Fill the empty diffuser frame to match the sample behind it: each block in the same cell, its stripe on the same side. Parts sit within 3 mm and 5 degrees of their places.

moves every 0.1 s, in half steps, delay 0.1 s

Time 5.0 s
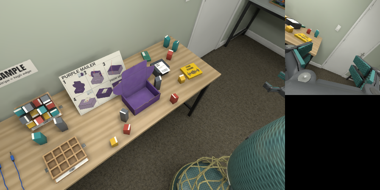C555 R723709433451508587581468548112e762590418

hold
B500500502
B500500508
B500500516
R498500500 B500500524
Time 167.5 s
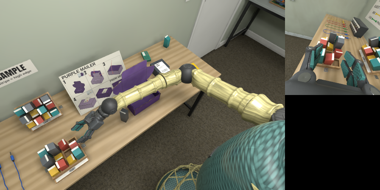C555 R427720336428552454446500584066e573685415

hold
R496502494
R496502496
hold
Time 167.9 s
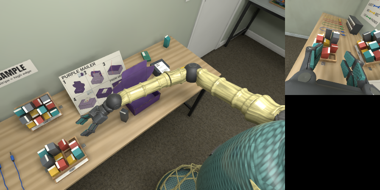C555 R429720342427552456449500586066e581685417

hold
R521498509500502500500
R541494519500504500500
R560492528500508500500
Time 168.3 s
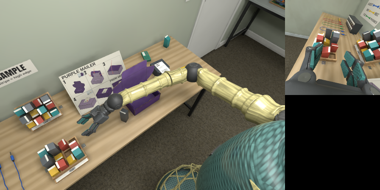C555 R432720343427553457450500586066e582685418

R566490532500508500500e566506532
R558494530500506500500e562510526
R544494523500504500500
R525496512
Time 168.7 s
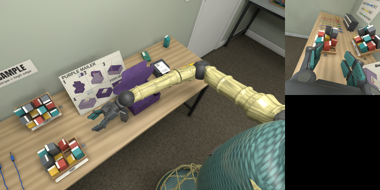C555 R444718349424552461454500589066e595686424

R508498503500502500500
hold
hold
R500500500
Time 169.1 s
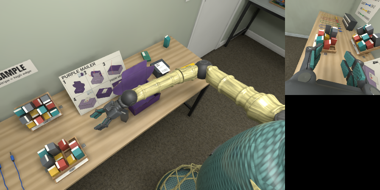C555 R446718350424552462456500590066e599687426

hold
R517498509500502500500
R546494523500506500500
R573490541500508500500
R590488552500510500500e598506528
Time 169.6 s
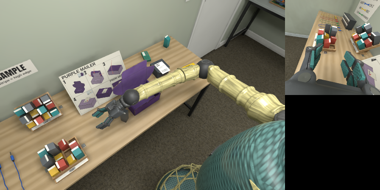C555 R451717353423552464458500591066e603687428

R592488556500512500500e608508525
R592490560500514500500e610502521
R590494562500512500500e609498517
R590498564500512500500
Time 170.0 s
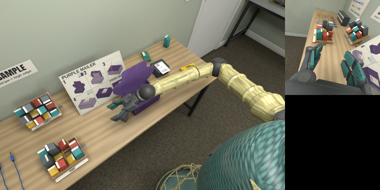C555 R470715365420552471466500594066e626688433

R591500568498514500500
R587502570500514500500e613486505
R585502573500514500500e610482501
R583502573500514500500e608480497
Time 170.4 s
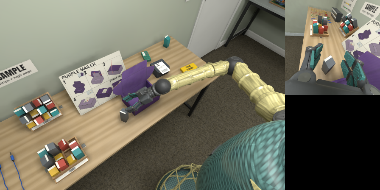C555 R488715378417552478475500597066e650686435

R581502577500514500500e604476493
R577502579500512500500e600472489
R575502581500514500500e595466488
R573502581500514500500e589466484
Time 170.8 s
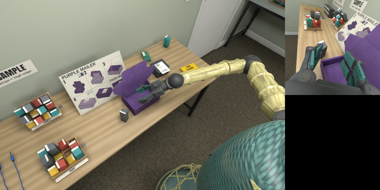C555 R508715397415552488486500599066e673681434

R572502584500514500500e587466482
R568502588500514500500e579466481
R564500590500514498500e571466481
R562500592500516498500
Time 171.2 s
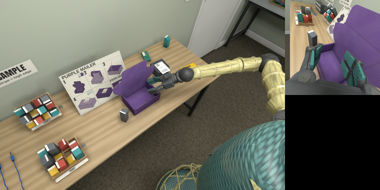C555 R524716415414552497497500600066e692673430

R560502594500516500500
R558502596500514500500
R555502599502514500500
R551502599502516500500e537482484
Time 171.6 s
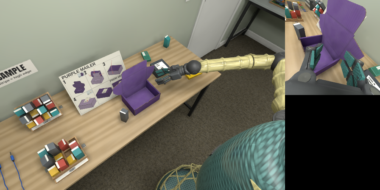C555 R537716436415552506508501600066e705665426

R549502601500516500500e527486486
R545502601500514500500e521484491
R543500603500514500500e514488493
R539502606500516498500
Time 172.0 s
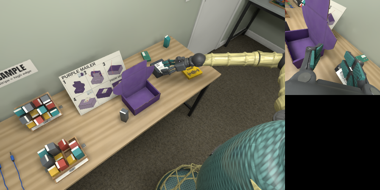C555 R548716458416552516518500598066e711661423

R537500606502516500500
R533500606502516500500
R531502608500516500500
R527502608500514500500e486508507
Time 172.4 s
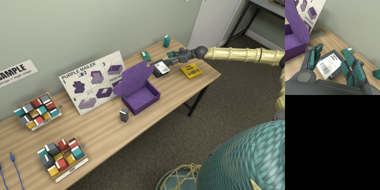C555 R556717481418552525529500596066e712659423

R523500611502514500500
R521502611502516498500
R517500611502516498500
R515500611500516500500
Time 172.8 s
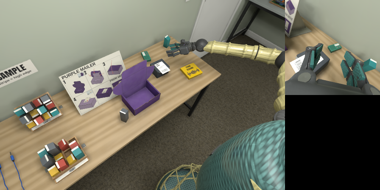C555 R561717505421552533539500592066e708661425

R513500611500516500500
R511502612502514500500e451522519
R507502612502514500500e443528520
R505502612500514498500
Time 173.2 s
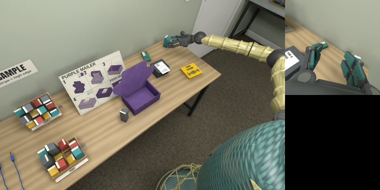C555 R564717529425551541548501588066e698664429

R501502612502516498500
R499508610502516500500
R499516600502514500500
R497524582500512498500
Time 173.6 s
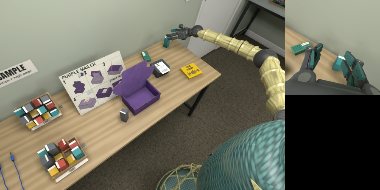C555 R565718553429552548556501583066e682669434

R496528558
R496524534502506500500
R497520516
R498510506
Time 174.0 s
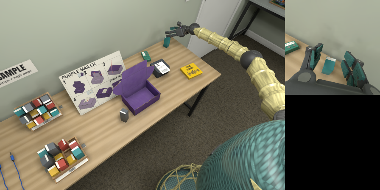C555 R565724567432552551560501580066e668674436

R496506500
hold
hold
hold
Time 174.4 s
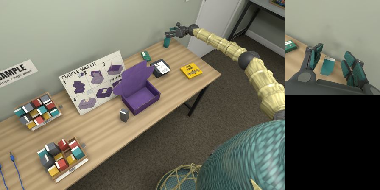C555 R565726568432551552561500579066e666676437

hold
R500498498
R500498496
R502496496
hold
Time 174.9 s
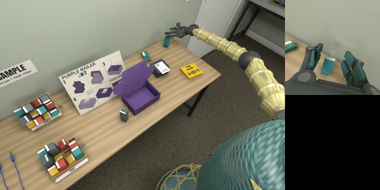C555 R565726568432552552561500579066e666675437

hold
hold
R488510507500502500500
R479524513498506500500
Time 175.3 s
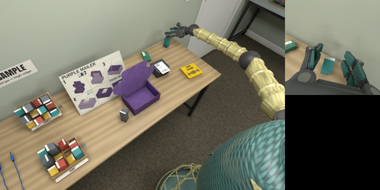C555 R565726568432552552561500579066e667675437

R479534511
R491536509500504502500
R496530502
R498522498500500500500
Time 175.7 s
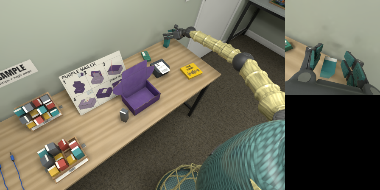C555 R562733571433551554564502577066e659679437

R498508500
hold
hold
R500498498500500500464
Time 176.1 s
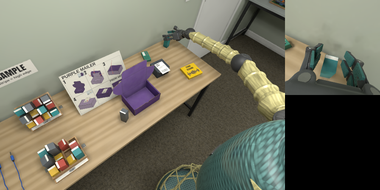C555 R561735571433552554563502577066e657681436

hold
hold
hold
hold
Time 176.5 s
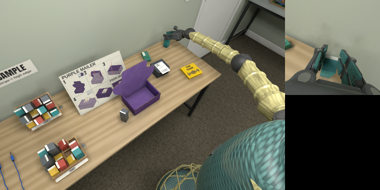C555 R561735571433552554563502577039e657681436

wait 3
R498478496
R495458492
R486446477500496500500
R473448454500492500500
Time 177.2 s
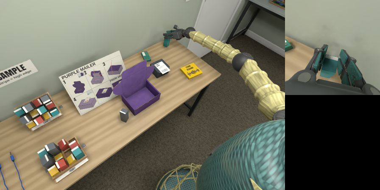C555 R561731570433552554564502577039e659678437

R458450437500490500500
R451448427500488500500
R449446421500486500500
R451446419500486500500
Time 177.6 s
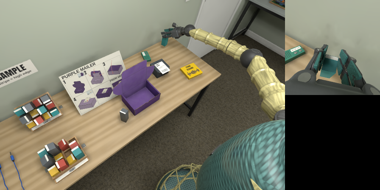C555 R553721558430552550559501581039e669671437

R449446419500486500500e528478498
R449448421500486500500
R447448421498486502500
R451446421498488500500
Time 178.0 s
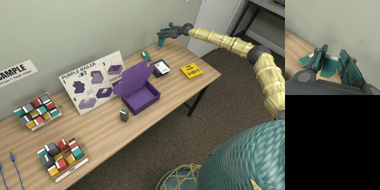C555 R543710541426552543551501586039e675665437

R453450423500488500500
R453452429500488500500
R460460440500490500500
R471470456500492500500
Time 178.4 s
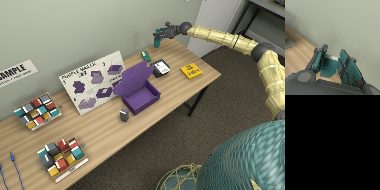C555 R533700526423552537544501590039e677659437

R484484475
hold
R498498498
hold
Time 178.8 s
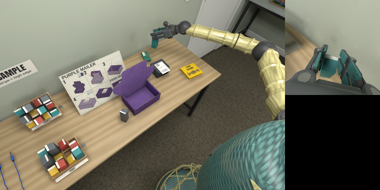C555 R529696520422552534541501591039e677658438

hold
hold
hold
R498498498
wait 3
R482480471500494500500
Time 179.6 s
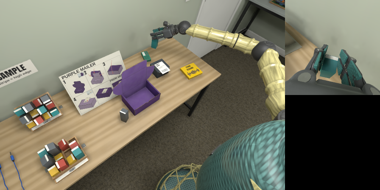C555 R529696520422552534541501591039e677658438

R464462444500490500500e496492502
R453450425500490500500e494492502
R448446417500488500500
R446444413500486500500
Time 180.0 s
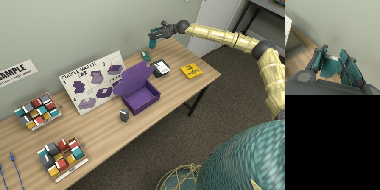C555 R523690510420552530536501593039e677656438

R444446415500486500500
R444446413500486500500
R444444413500486500500
R446444413498486500500e468484508
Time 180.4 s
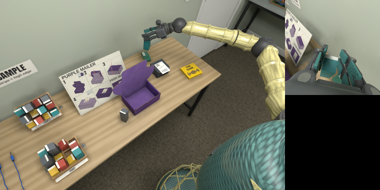C555 R511678492417551522527501596039e673652439

R446444413498486500500e468490506
R446446415500486500500
R446444417500486500500
R446448413500486500500
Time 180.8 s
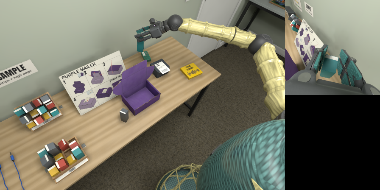C555 R500666474415552514517501599039e666648441

R446444415500486500500
R446446413500486500500e452480507
R446446415500486500500e448484505
R444454411500486500500e446488504
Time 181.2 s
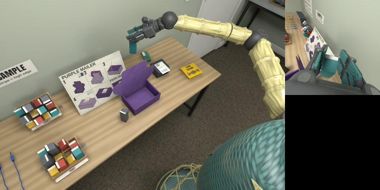C555 R488655455415552505507501600039e657643442

R442462408500486500500
R442484404500486500500
R442492404500486502500
R440498404500484500500e436504498
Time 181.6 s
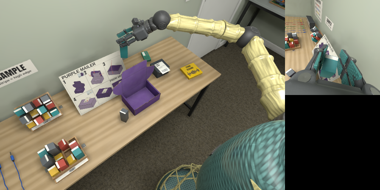C555 R476647436415552497496501600039e644640443

R440500404500484500500
R440508404500484500500
R442516404500486502500
R444526407500486500500
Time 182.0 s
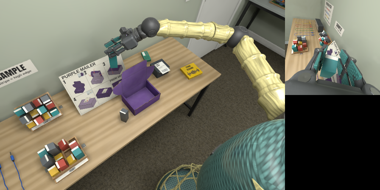C555 R463648415416552487485501599039e629640442

R446538411500486500500e429520487
R446544413500486500500e431532484
R446548413500486500500e431530482
R446546411500486502500
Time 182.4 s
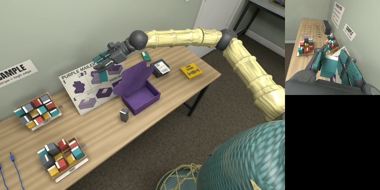C555 R451656395418552478475501597039e614644439

R448550411500488500500
R446544413500488500500
R446546413500486500500e428528471
R448548411500486500500e428536467
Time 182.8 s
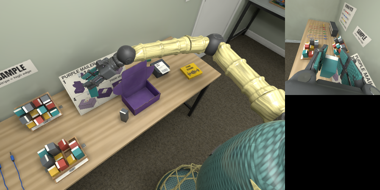C555 R439666377420552470465501594039e599648434

R448548415500488500500
R446546413500488502500
R446548413500488500500
R446546413500488500500
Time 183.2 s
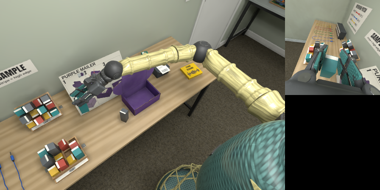C555 R428677358424552462456501590039e583655426

R448548413500486500500e428536449
R448548413500486500500e430540444
R448546415500488502500e434538442
R448546413500488502500e436538438
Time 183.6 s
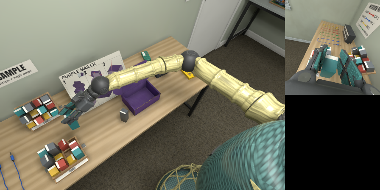C555 R416687339428552454446501584039e567662415

R448546417500488500500
R455544427500490500500
R464536442500492500500
R477530461500494500500
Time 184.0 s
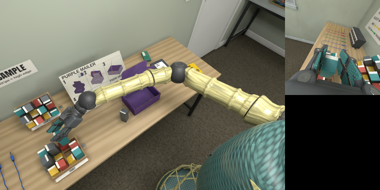C555 R405697321433552447439501579039e554670401

R489522481
R497516492
R500510498
hold
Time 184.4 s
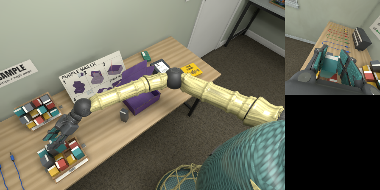C555 R402703315434552446437501578039e550673396

hold
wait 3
R500500502
hold
hold
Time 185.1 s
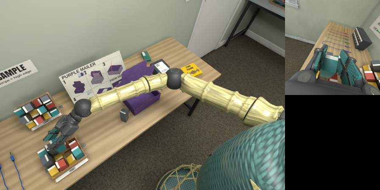C555 R402703316434552446437501578039e550674396

R502500500
hold
R500504500
R502522500
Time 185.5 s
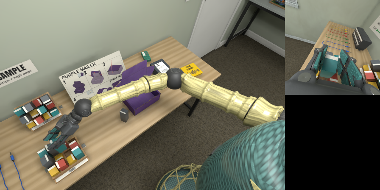C555 R402703316434552446437501578039e550674396

R502544500
R502562500500500502500
R502568500
R500566500
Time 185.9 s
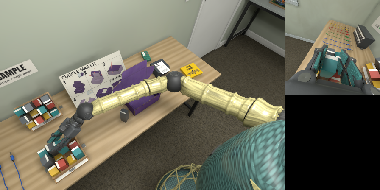C555 R402714316434552445437501577039e551679395

R500558500
R500542498
R502526500
R502514502
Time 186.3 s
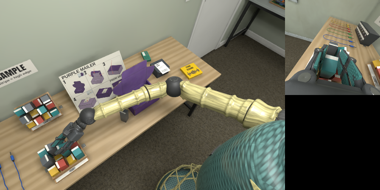C555 R402725316434551445437501577039e552686392

R500508502
hold
hold
hold
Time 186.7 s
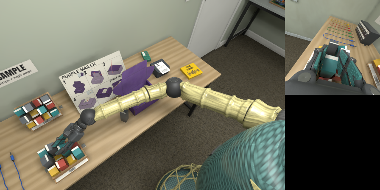C555 R402726316434551446437501577039e552688391

R500508498
R500516498
R500518498
R500514500
R500516502
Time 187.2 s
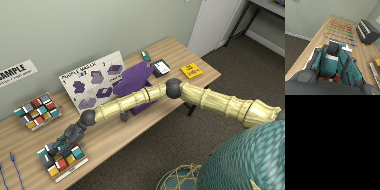C555 R402729316434551445437501577039e552689391

R500518500
R500518500
R500516500
R500510500
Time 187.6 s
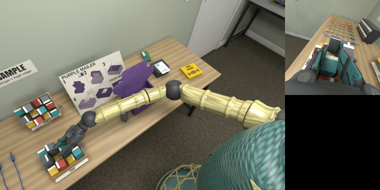C555 R402733316434551445437501577039e552692390

R500506500502500500500
hold
hold
R500506500502500500510
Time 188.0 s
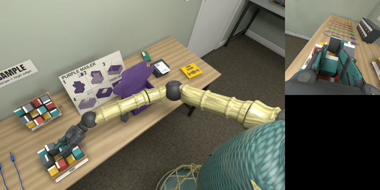C555 R402734316434552446437501578039e552692389

R500506500502500500508
hold
hold
R502494500
